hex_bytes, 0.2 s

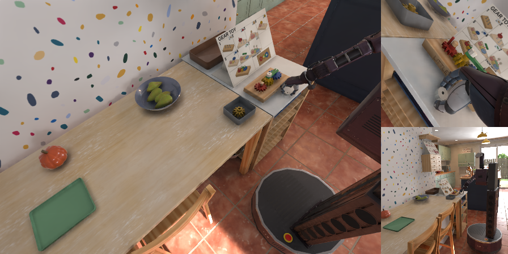R 458 795 771, 0 100 0, -83 0 56, 32, tips 13 18 104, 20 62 105, 5 62 105, -8 34 55, -18 33 50. Base. Camera 809, -9 81 59, 99 11 0

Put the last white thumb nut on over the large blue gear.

800800800800800800B567FF83E7FE8017C38008007C37FD800800800800800800800800800
